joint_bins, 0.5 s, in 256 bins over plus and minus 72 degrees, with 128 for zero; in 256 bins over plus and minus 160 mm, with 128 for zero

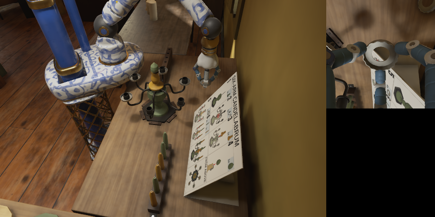R joints 24 42 -36 92 29 56 -7, 391 -384 920, 1 1 -100, 44 -90 0, 47, tips 0 -31 146, 27 16 146, -27 16 146. Torso joints 537. Base. Camera -67 -1019 1551, 24 64 -72, 91 -40 -5

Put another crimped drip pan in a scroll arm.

148 121 122 131 125 133 103 58 128 128 128 128 128 128 128 128 128 129 128 128 128
